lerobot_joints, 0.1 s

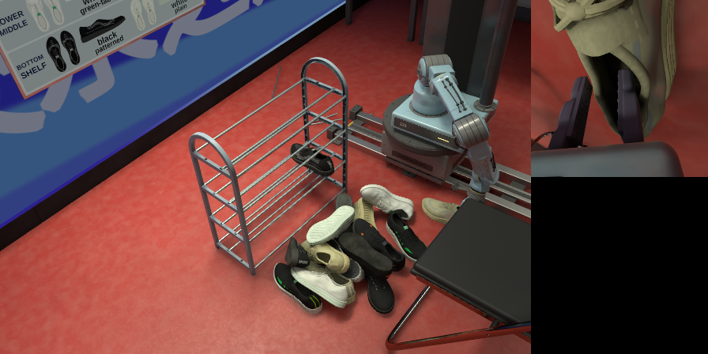R joints -42 85 25 117 -144 66 68, 280 317 62, 41 -4 -91, -91 1 -41, 27. Torso joints 10. Base. Camera 1731 731 1593, -50 -54 -67, -66 74 -10
{"j1.pos": -42.0, "j2.pos": 84.8, "j3.pos": 25.2, "j4.pos": 116.5, "j5.pos": -144.2, "j6.pos": 66.2, "j7.pos": 68.3, "grip.pos": 37, "t1.pos": 9.5, "forward.pos": 0.0, "left.pos": 0.0, "turn_left.pos": 0.0}

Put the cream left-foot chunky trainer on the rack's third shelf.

{"j1.pos": -41.8, "j2.pos": 83.3, "j3.pos": 25.7, "j4.pos": 117.9, "j5.pos": -143.5, "j6.pos": 66.3, "j7.pos": 68.2, "grip.pos": 38, "t1.pos": 9.7, "forward.pos": 0.0, "left.pos": 0.0, "turn_left.pos": 0.0}
